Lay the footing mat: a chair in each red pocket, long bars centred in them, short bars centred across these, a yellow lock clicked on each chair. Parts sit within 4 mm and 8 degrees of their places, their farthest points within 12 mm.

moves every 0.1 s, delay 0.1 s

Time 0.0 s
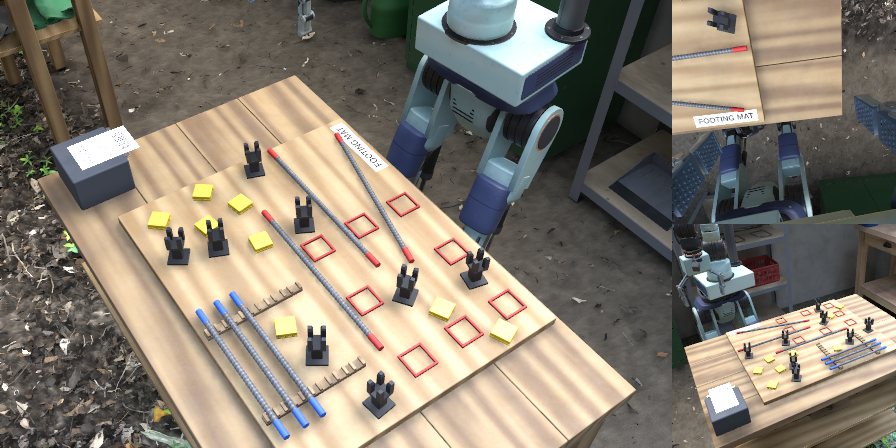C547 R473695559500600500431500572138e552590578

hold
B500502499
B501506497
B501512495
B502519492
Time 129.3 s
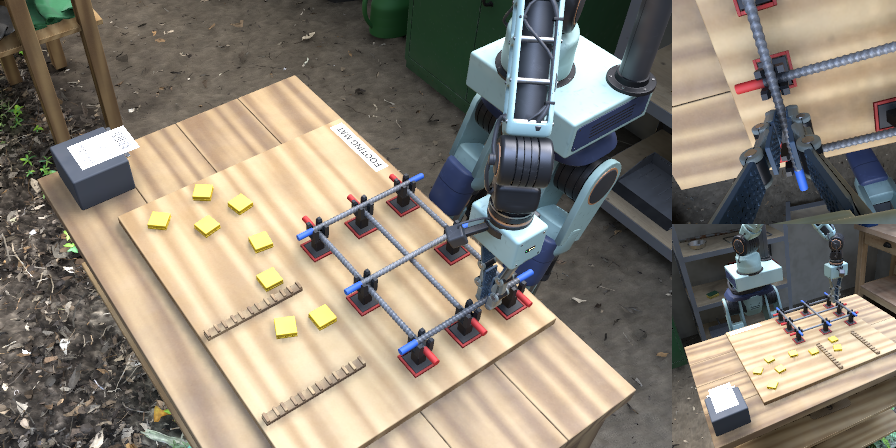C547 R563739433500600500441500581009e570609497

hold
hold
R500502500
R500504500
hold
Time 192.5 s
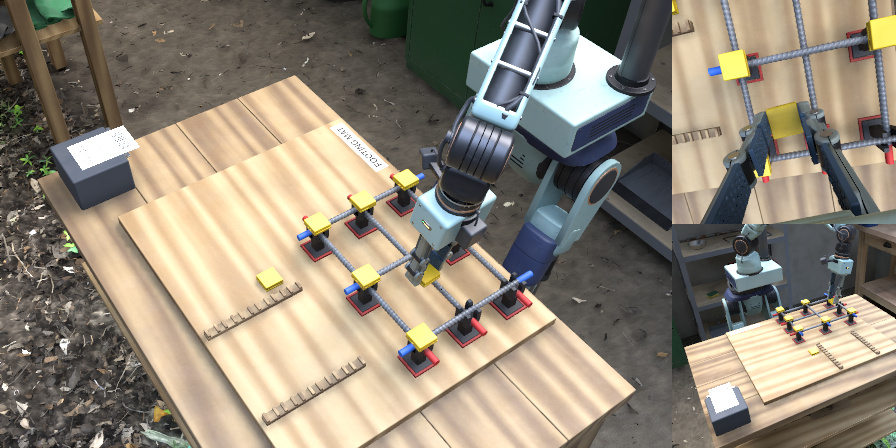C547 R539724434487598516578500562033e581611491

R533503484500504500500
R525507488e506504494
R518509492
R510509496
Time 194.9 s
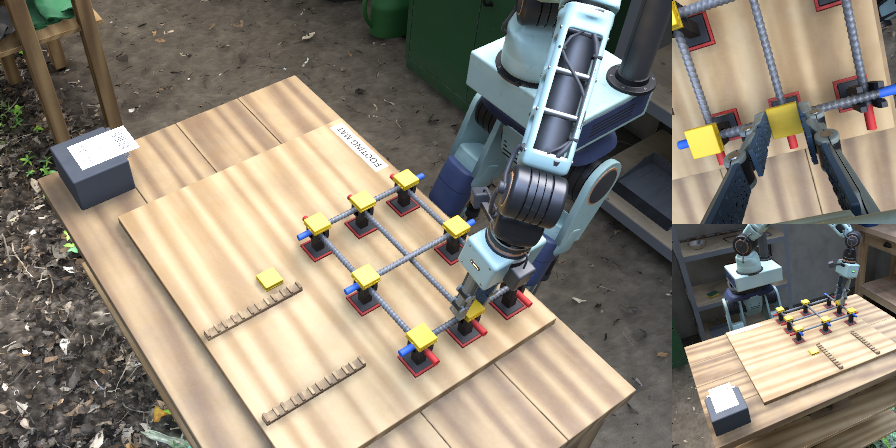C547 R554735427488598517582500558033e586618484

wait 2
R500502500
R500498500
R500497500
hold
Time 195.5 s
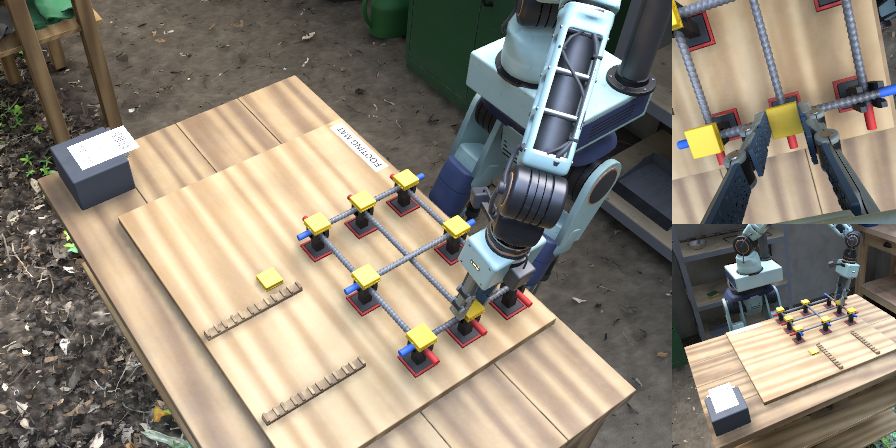C547 R554735427489598517582499558033e587617484

hold
hold
R500500499
R500501499500500500515
R501501500
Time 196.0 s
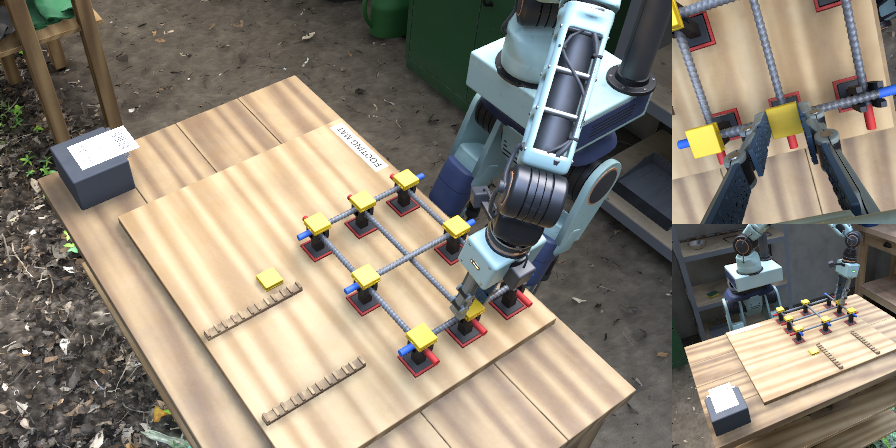C547 R554735427488598517582500558033e587617484

hold
hold
R499500500
R499494500
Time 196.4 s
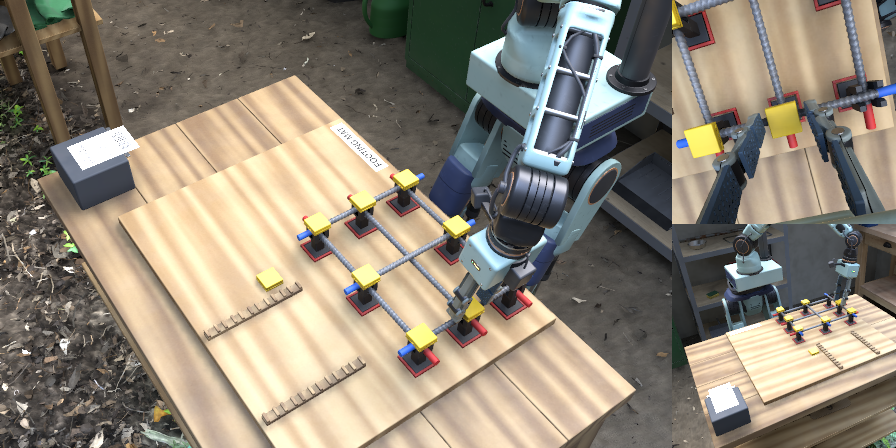C547 R555735427488598517582500558048e587617484

R496487502
R483483506
R469483511499500499500
R457489514498500498500
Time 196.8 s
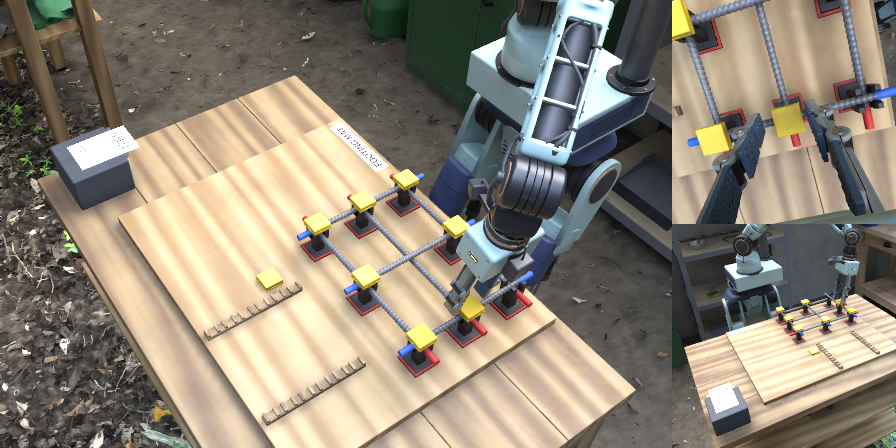C547 R552730428488598517581500558048e586615486

R451495516497500498500
R449499517497500498500
R450501517496500497500
R449502517496500498500
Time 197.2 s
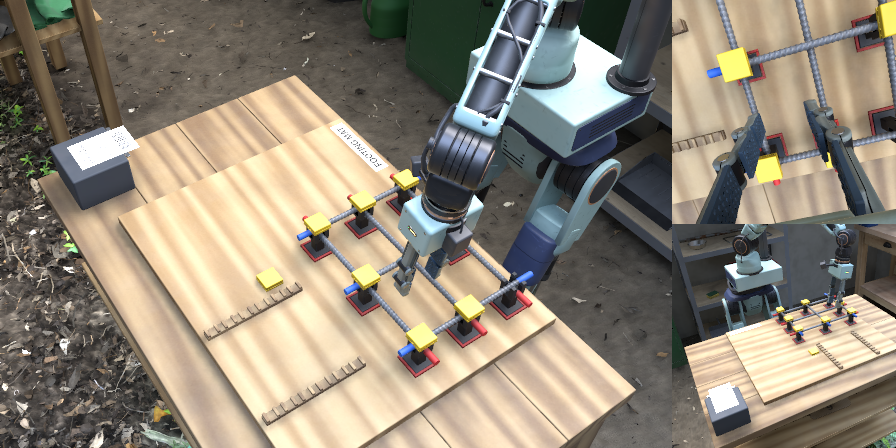C547 R531727434491599513581499558048e575613490

R450503517497500498504
R451502516497500498500
R449502517496500498500
R450503517496500498500
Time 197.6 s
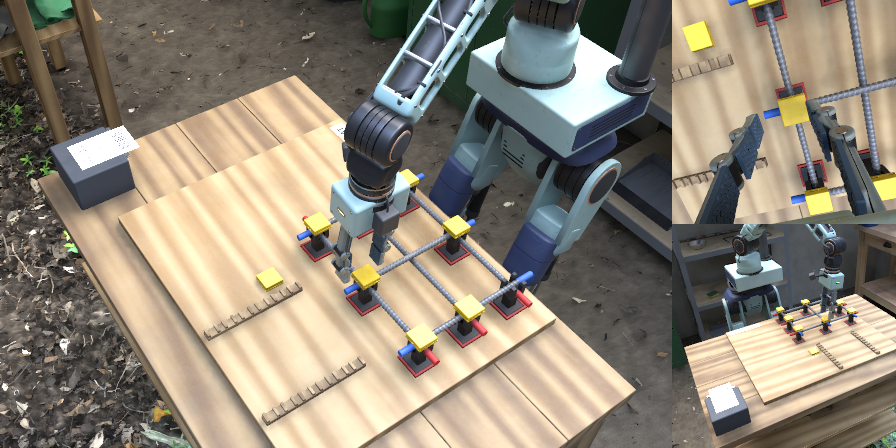C547 R509728441496600508581499558052e562615494

R450503517497500498500
R452507516497500498500
R456512515497499499500
R465518512497500499500
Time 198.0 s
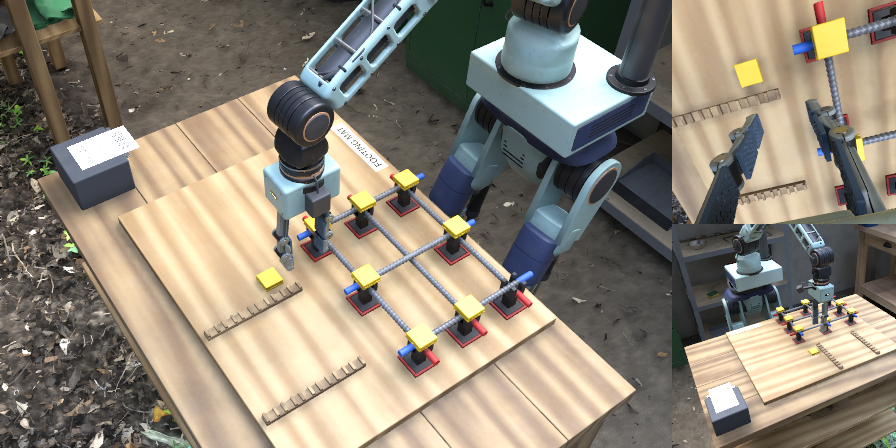C547 R487730448500600503581499558052e548622497

R473522508
R484523505
R492520502
R497514501
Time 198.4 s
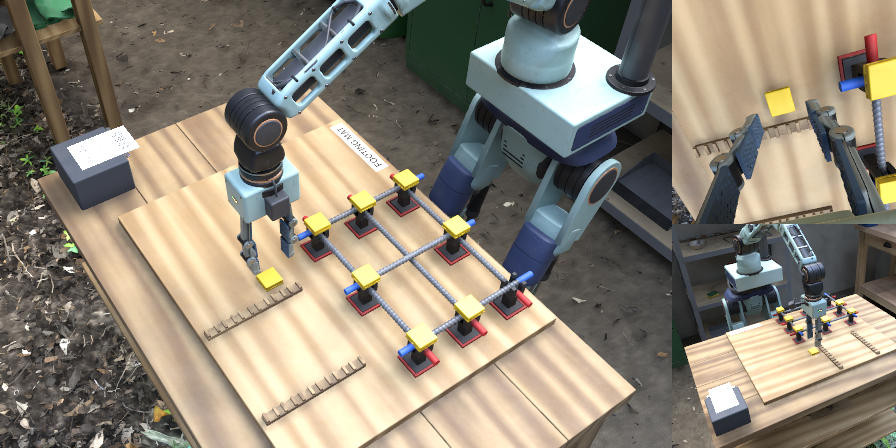C547 R475739452501600500581499558052e539630498

R499509500
R500504500
hold
hold
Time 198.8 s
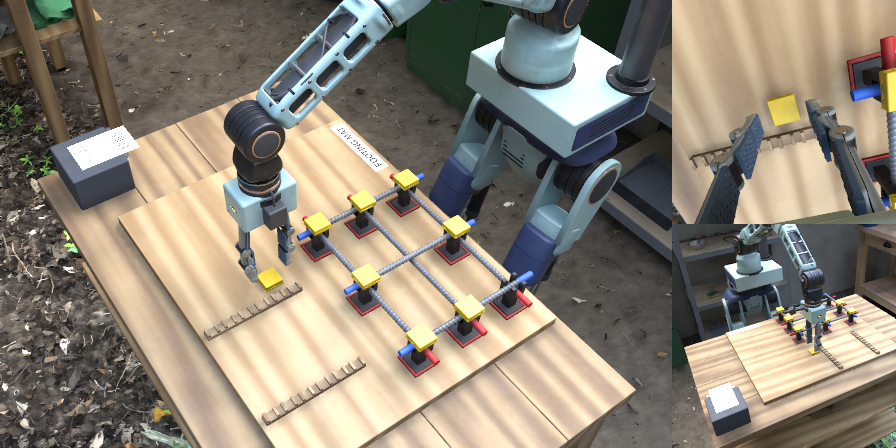C547 R474743452501600500581499558052e537633497

hold
R500509499
R500518499500499500500
R500520499
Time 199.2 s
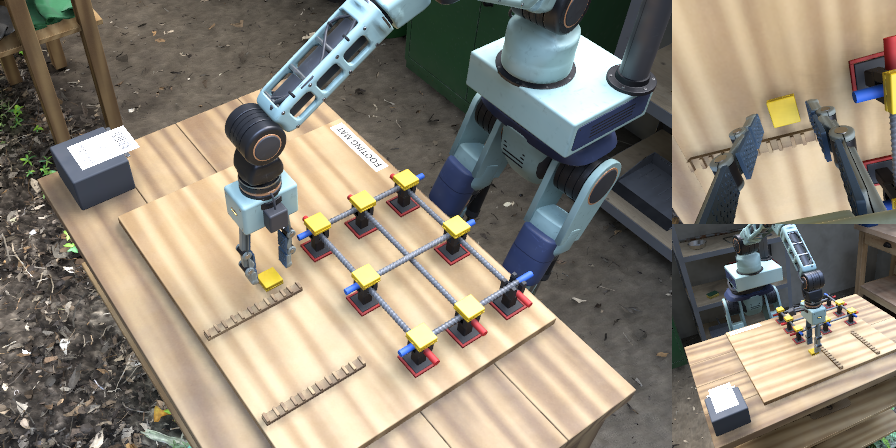C547 R474746452501600500581499558052e537633497

R499514500
R500507500
R500503500
hold
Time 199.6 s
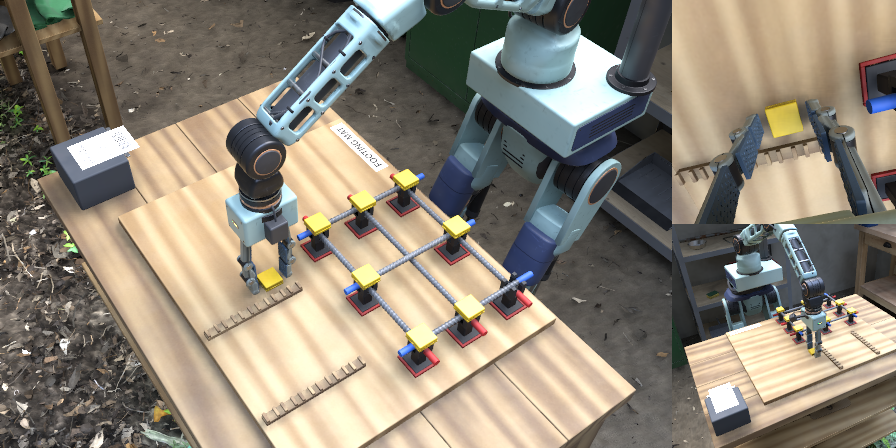C547 R474751452501600500581499559052e536637495

R500500500500500500460
R500500500500500500460
R500500500500500500460
R500500500500500500460
R500500500500500500466
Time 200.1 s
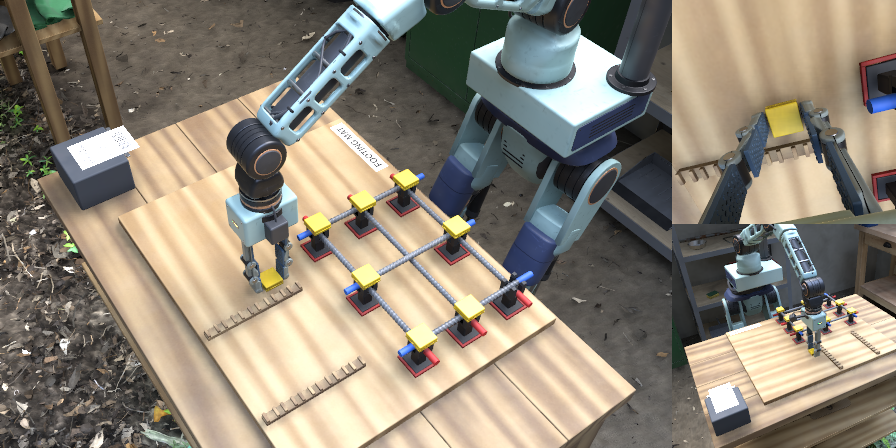C547 R474751452500600500581500559034e536636495

hold
hold
R500499500
R500497500
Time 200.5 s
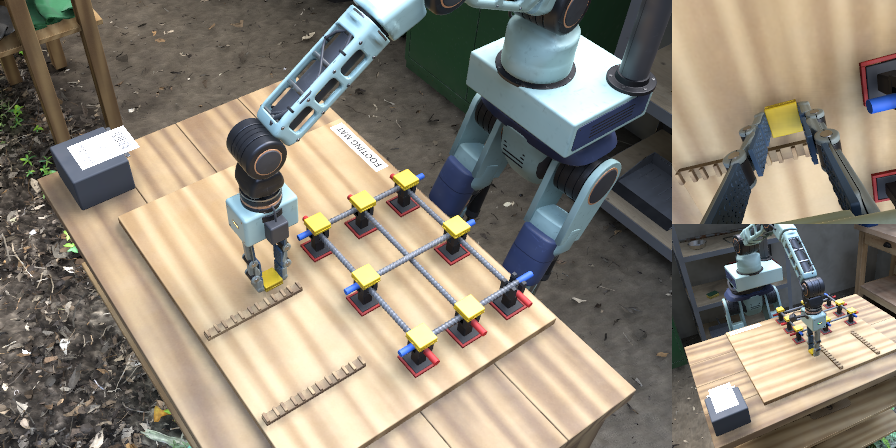C547 R474751452500600500581500559033e536636495

R500492500
R501486500
R507473499
R516462498
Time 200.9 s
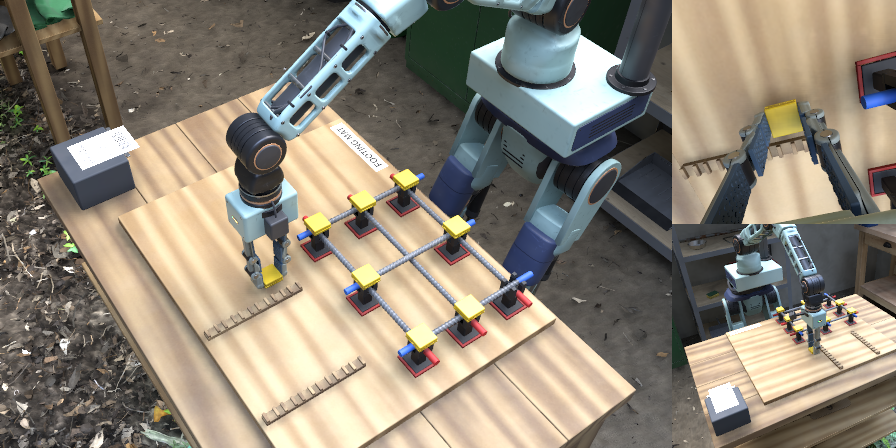C547 R474748452500600500581500559033e537635496

R530461497
R541469495
R549480494
R553489493e528475506
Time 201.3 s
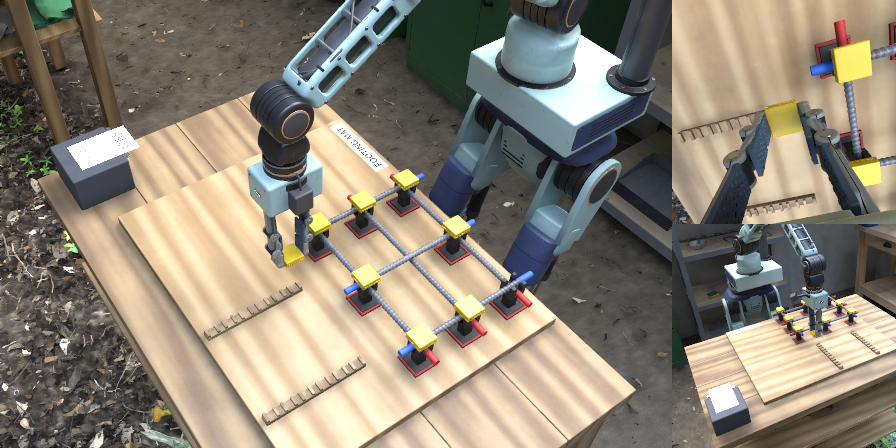C547 R486733450500600499581501559033e547621499

R554495493
R554497493
R555497493
R555497493500501499500
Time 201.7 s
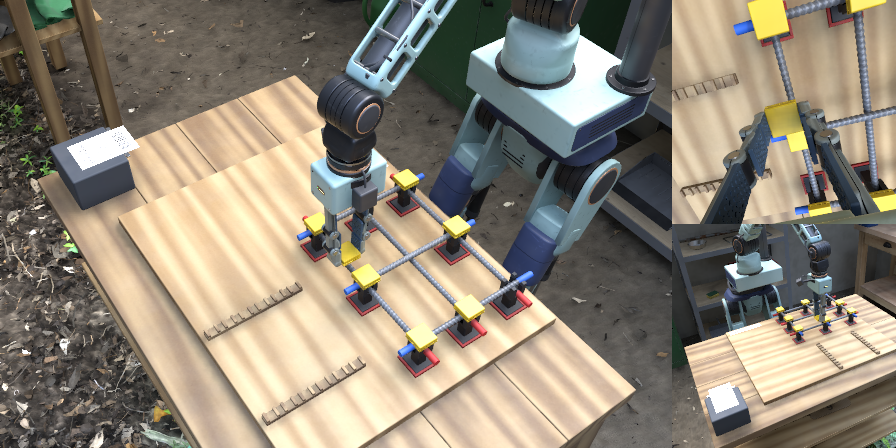C547 R509729448500600500581500559033e560610501

R556497493
R555497493
R554497493
R554497493
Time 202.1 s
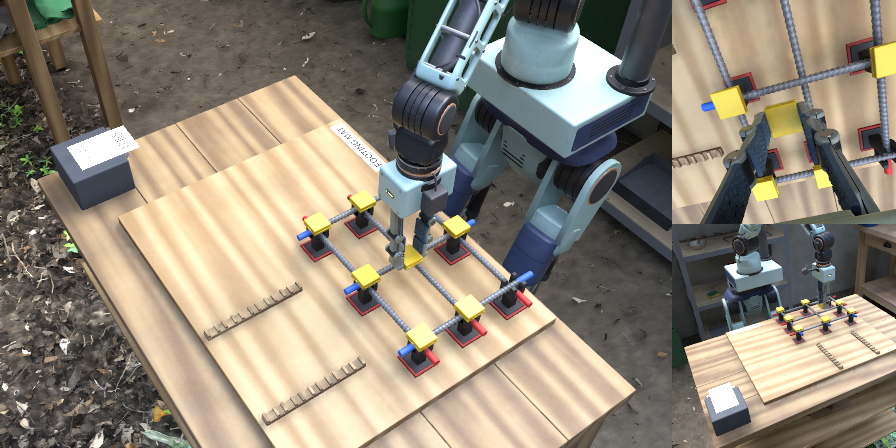C547 R534728445500600500581500558033e572604504

R554497493
R551498493
R545499494
R539500495
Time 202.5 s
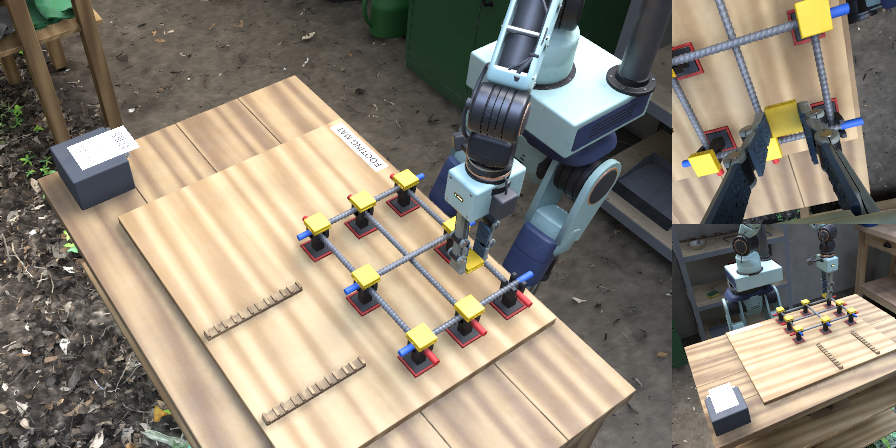C547 R557727443500600500581500558033e583601506

R530501496
R524503497
R515505498
R508505499
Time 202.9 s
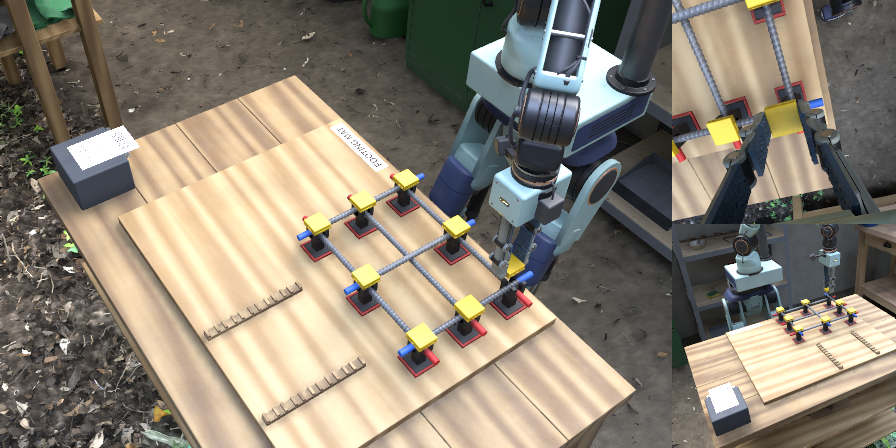C547 R571727441500600500581500558033e588600506

R503503499
R501501500
R500500500
hold
hold
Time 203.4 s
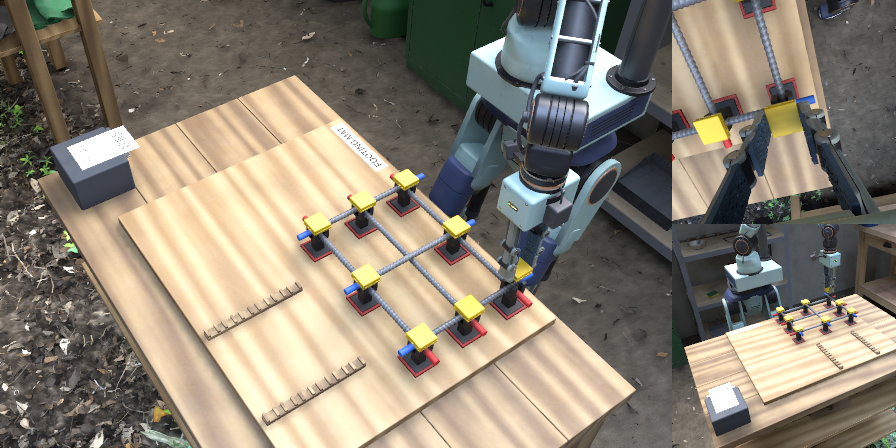C547 R573729441501600500581499558033e589600505

hold
R500508500500499500500
R501515500500498500500
R501515500
R500511500
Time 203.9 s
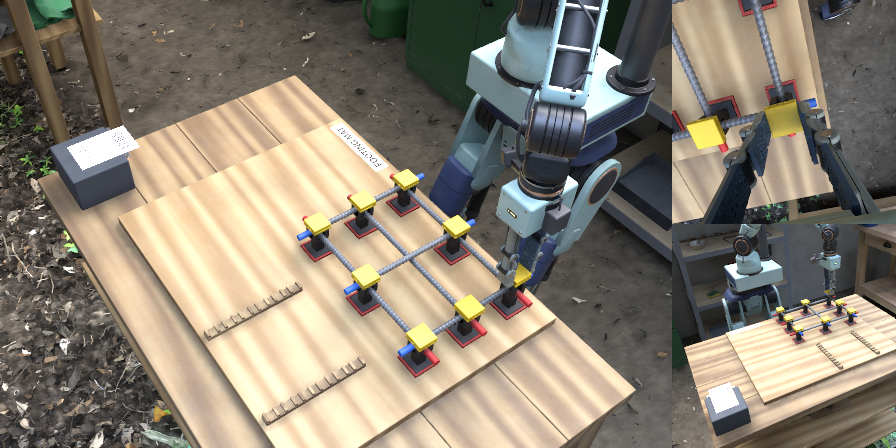C547 R574733441501600500580499559033e588601503

R500511500
R500512500
R500513500
R500517500
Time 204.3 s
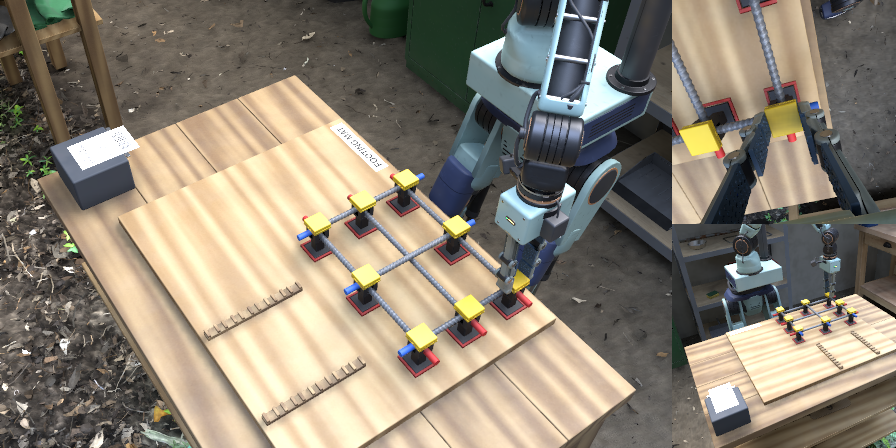C547 R574736441501600500580500559033e588603501

R500517500
hold
R500512500
R500508500
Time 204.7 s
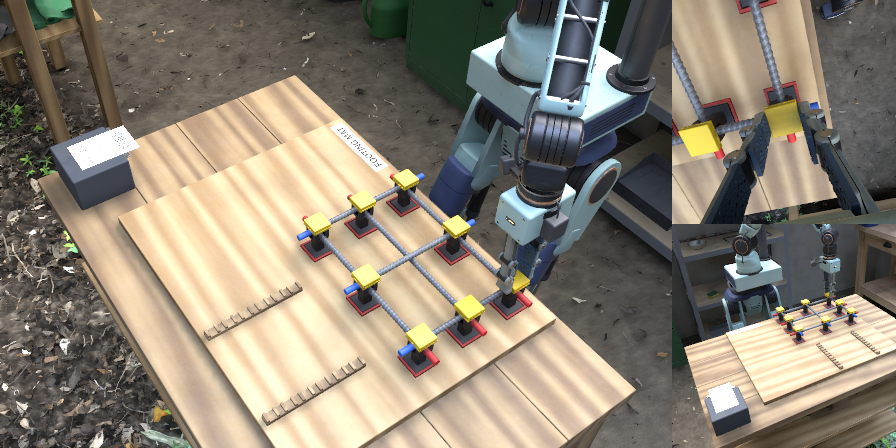C547 R574736441501600500580500559033e588603500

R500507500
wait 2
R500502500
R500498500
R500497500
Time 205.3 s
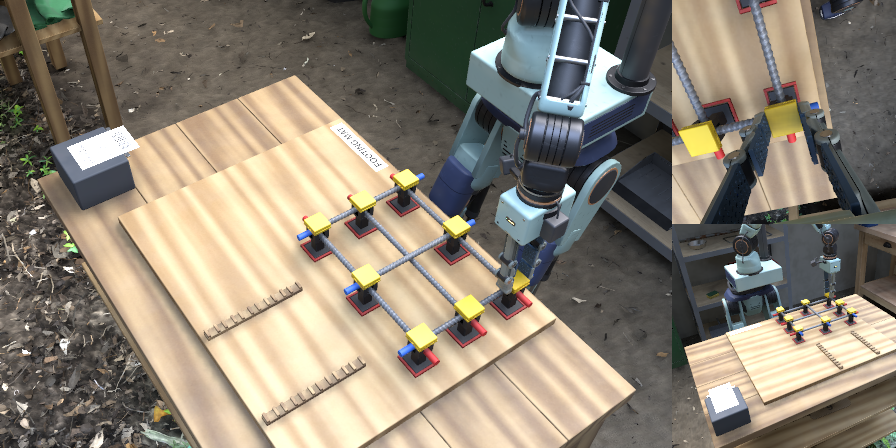C547 R574736441501600500580499559033e588603501

R500497500
hold
hold
R500501500
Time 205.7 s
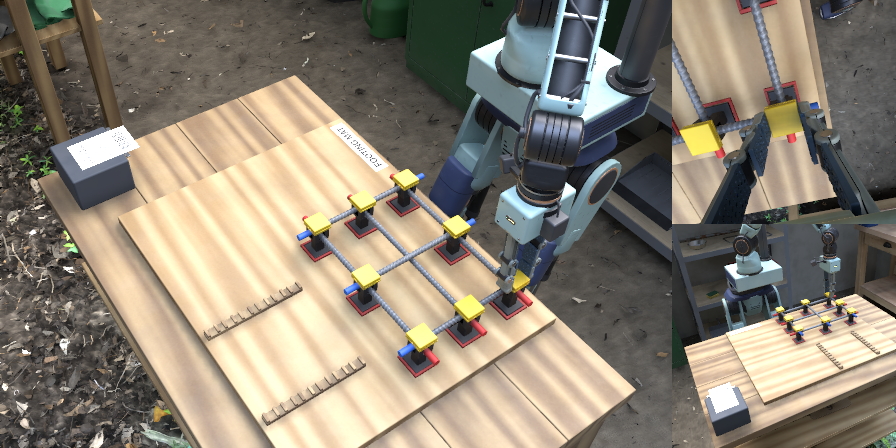C547 R574735441501600500580499559033e588603501

R500502500500500500515
hold
R500500500
hold
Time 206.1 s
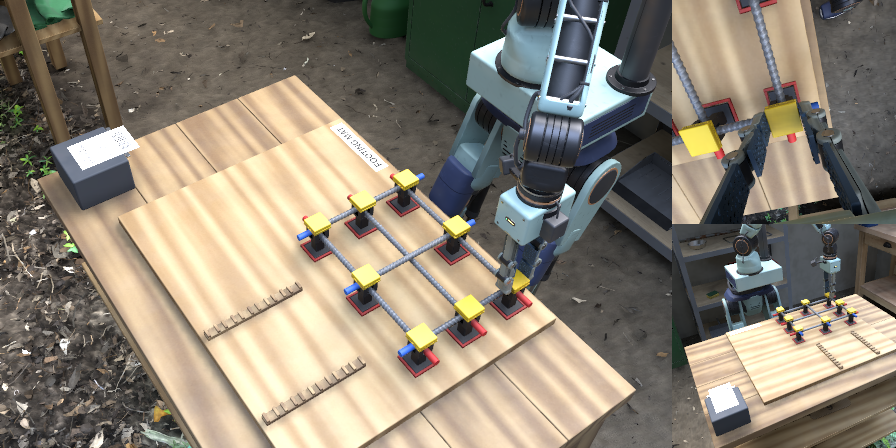C547 R574736441501600500580499559040e588603501

R500500500
R500496500
R500489500
R500479500
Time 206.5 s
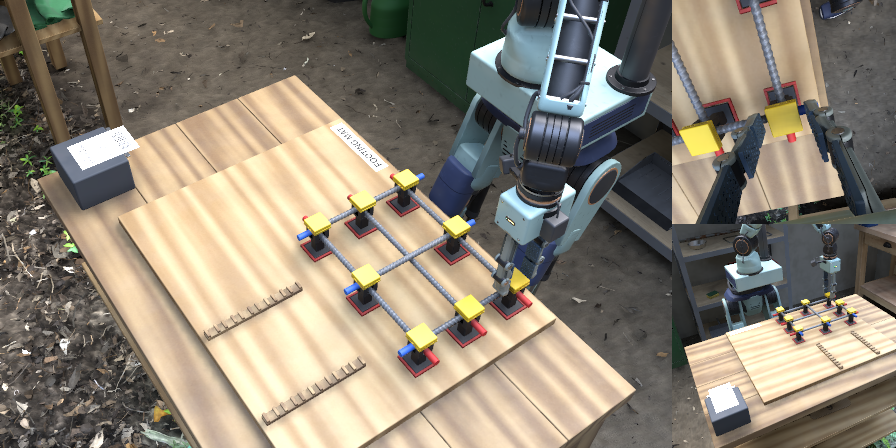C547 R574735441501600500580499559048e588603501

R500470500500500500532
R500463500
R500459500
R500464500
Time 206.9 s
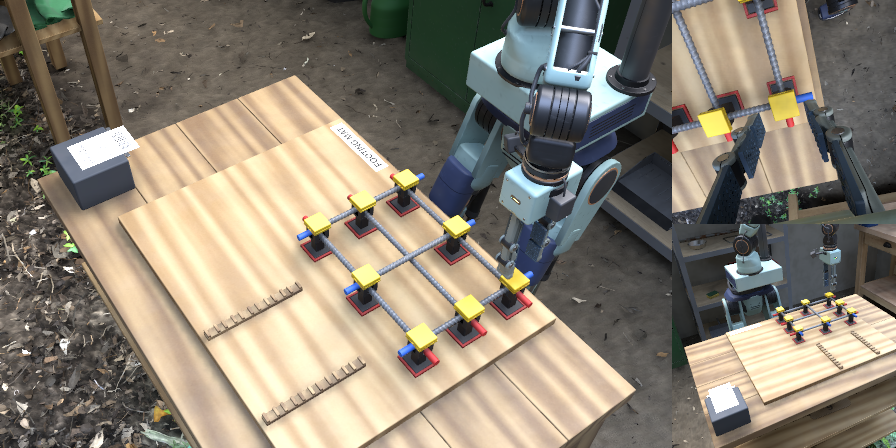C547 R574723441501600500580500559048e589598509

R500471500
R500481500
R500489500
R500495500
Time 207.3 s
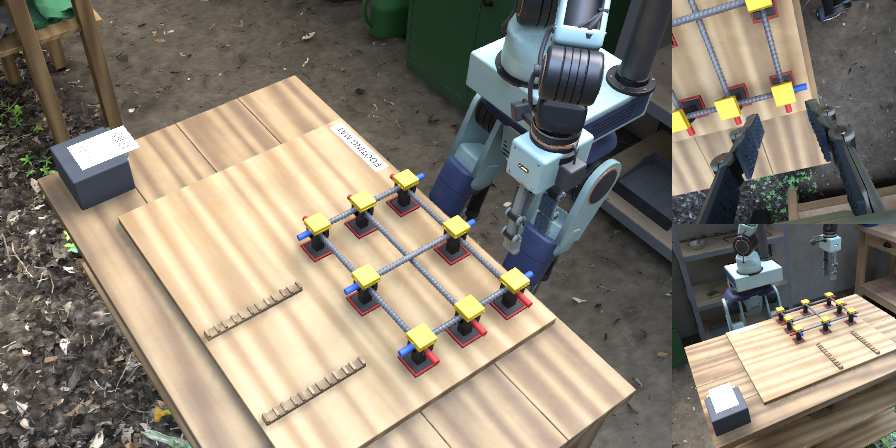C547 R574710441501600500580499559056e590595515

hold
hold
hold
hold
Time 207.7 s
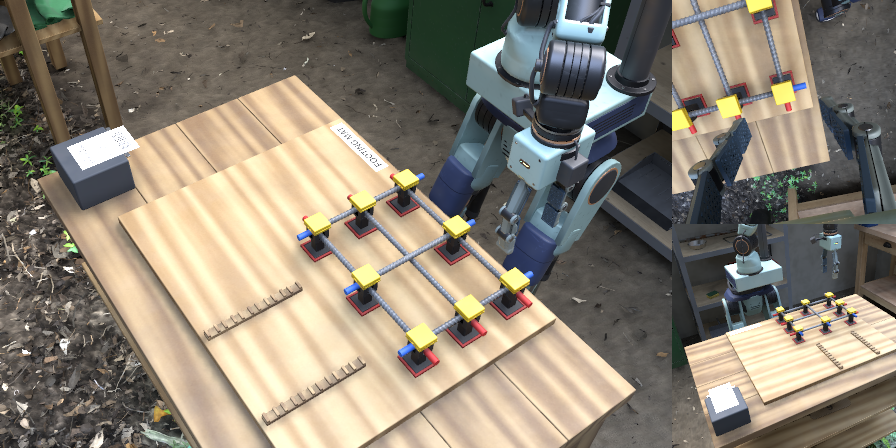C547 R574708441501600500580499559080e590595516

hold
hold
hold
hold
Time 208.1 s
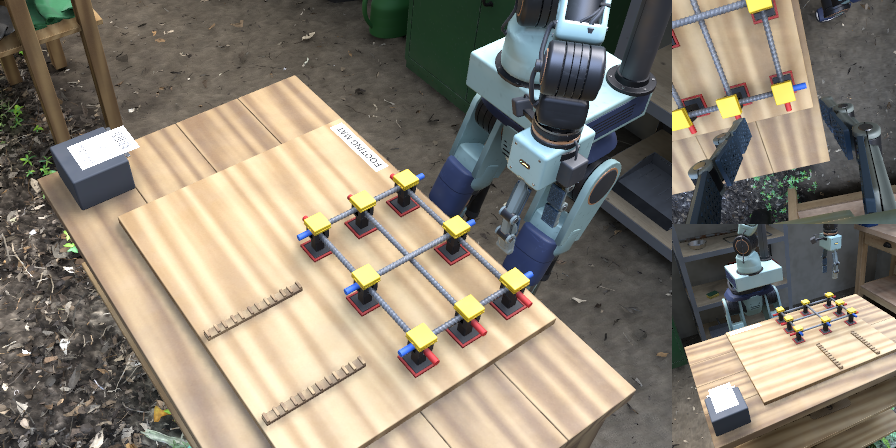C547 R574708441501600500580499559080e590595516

hold
hold
hold
hold
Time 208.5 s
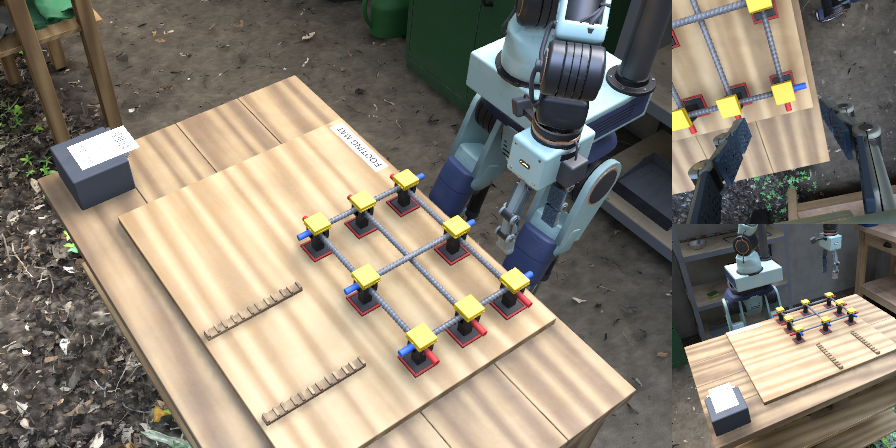C547 R574708441501600500580499559080e590595516

done
